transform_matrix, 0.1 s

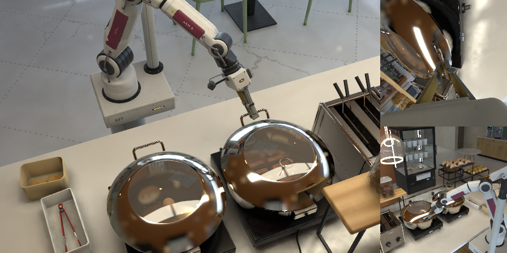R 491 383 225, 49 27 -83, -86 0 -51, 9. Camera 1410 -172 1390, -62 21 -76, 35 94 -2
matrix: 0.142 -0.859 0.491 0.491 -0.962 -0.004 0.272 0.383 -0.232 -0.511 -0.828 0.225; gripper: 0.009

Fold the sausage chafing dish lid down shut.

matrix: 0.140 -0.865 0.482 0.491 -0.965 -0.011 0.261 0.382 -0.220 -0.502 -0.836 0.218; gripper: 0.034
